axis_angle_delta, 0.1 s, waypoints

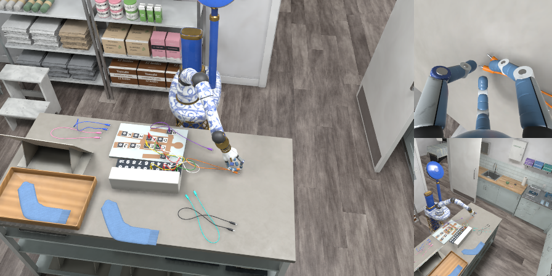R 578 363 52, 8 47 -88, -21 -85 -47, 25, tips 0 -20 147, 18 10 147, -18 10 147. Base. Camera 1857 306 1796, -64 -6 -76, -11 99 1

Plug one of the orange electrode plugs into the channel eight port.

position: 1.7 1.9 -2.5; rotation: -0.96 0.01 -0.27 6.7; thumb: 0.0 0.0 0.0; middle: -0.1 0.1 -0.1
base: 0.0 0.0 0.0
